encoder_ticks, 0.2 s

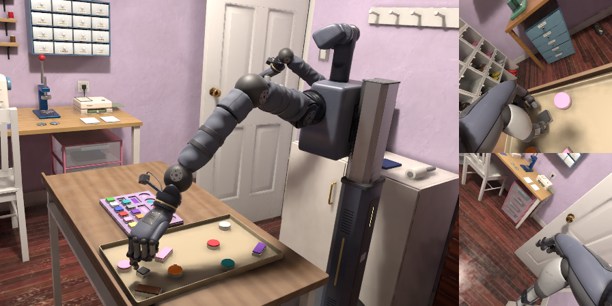R joints 84 44 -55 111 -117 102 -124, 539 -184 314, 0 0 -100, 100 0 0, 96, tips 15 -12 123, 21 106 124, 4 106 125, -13 107 122, -28 104 102. L joints 22 111 -101 67 111 -13 66, 56 871 47, 1 0 -100, 16 -99 1, 16, tips 15 -25 125, 15 -69 126, 7 -43 74, -10 -40 66, -22 -39 60. Torso joints 665. Camera -648 1389 616, 63 -72 -30, -74 -67 8
3006,2545,1417,3316,716,3208,633,96,15,-12,123,21,106,124,4,106,125,-13,107,122,-28,104,102,2299,3307,897,2814,3310,1902,2797,16,15,-25,125,15,-69,126,7,-43,74,-10,-40,66,-22,-39,60,665

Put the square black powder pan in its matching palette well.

3006,2546,1417,3317,716,3208,633,96,15,-12,123,21,106,124,4,106,125,-13,107,122,-28,104,102,2292,3296,890,2807,3308,1912,2806,17,15,-25,125,15,-69,126,7,-43,74,-10,-40,66,-21,-39,59,665
